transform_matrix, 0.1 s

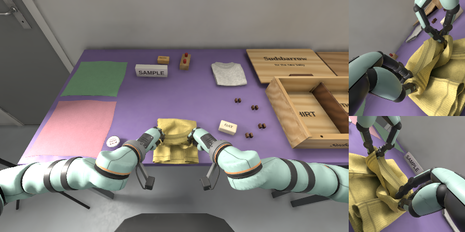R 391 -64 44, 32 18 -93, 82 44 37, 0, tips 12 38 102, 23 44 104, 2 45 104. L 393 50 44, 33 -17 -93, -82 43 -38, 0, tips 13 -38 102, 19 -47 105, 4 -45 104. Base. Head 0 45. Camera 150 0 516, 59 0 -81, 0 -100 0
right matrix: -0.476 0.818 0.323 0.391 0.879 0.442 0.177 -0.064 0.002 0.369 -0.930 0.044; gripper: 0.000; thumb: 0.012 0.038 0.102; index: 0.023 0.044 0.104; middle: 0.002 0.045 0.104
left matrix: -0.462 -0.821 0.335 0.393 -0.887 0.429 -0.171 0.050 -0.003 -0.376 -0.927 0.044; gripper: 0.000; thumb: 0.013 -0.038 0.102; index: 0.019 -0.047 0.105; middle: 0.004 -0.045 0.104
base: 0.000 0.000 0.000
head: 0.000 0.786

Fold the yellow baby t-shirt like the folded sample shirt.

right matrix: -0.477 0.816 0.326 0.387 0.879 0.442 0.178 -0.065 0.001 0.372 -0.928 0.040; thumb: 0.015 0.057 0.092; index: 0.016 0.031 0.098; middle: 0.003 0.037 0.100
left matrix: -0.462 -0.822 0.333 0.389 -0.887 0.429 -0.172 0.050 -0.001 -0.374 -0.927 0.040; thumb: 0.015 -0.056 0.092; index: 0.016 -0.032 0.098; middle: 0.004 -0.038 0.101
head: 0.001 0.785
